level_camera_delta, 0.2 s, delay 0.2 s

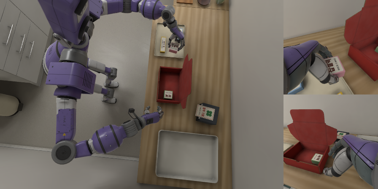R 70 890 101, 13 81 58, 99 -9 -10, 40, tips 15 19 125, 21 74 125, 4 74 126, -12 75 122. L 226 965 533, -16 85 -50, -95 0 30, 51, tips 15 -13 124, 24 -79 125, 6 -80 125, -10 -41 58. Base. Camera 1058, 0 98 20, 100 0 0

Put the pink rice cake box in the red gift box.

R500500500500500500501t500500500i500501500m500500500r500501500 L468482402498478501485t501489499i499506499m500506499r500499498 B500500500
